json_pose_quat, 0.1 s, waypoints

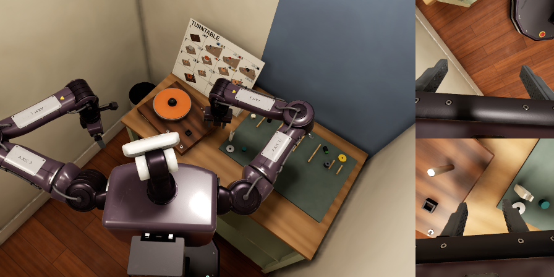R 485 -166 126, 7 0 -100, -7 -100 0, 52. L 384 302 188, 0 0 -100, -94 -34 0, 110. Base. Camera -204 -79 1293, 47 -4 -88, 3 -100 6
{"right": {"position": [0.485, -0.166, 0.126], "rotation": [0.000, -0.999, 0.034, -0.036], "gripper": 0.052}, "left": {"position": [0.384, 0.302, 0.188], "rotation": [0.001, 0.819, -0.573, 0.001], "gripper": 0.110}, "base": [0.000, 0.000, 0.000]}

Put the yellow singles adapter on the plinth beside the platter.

{"right": {"position": [0.477, -0.243, 0.120], "rotation": [-0.002, -0.998, 0.056, -0.040]}}
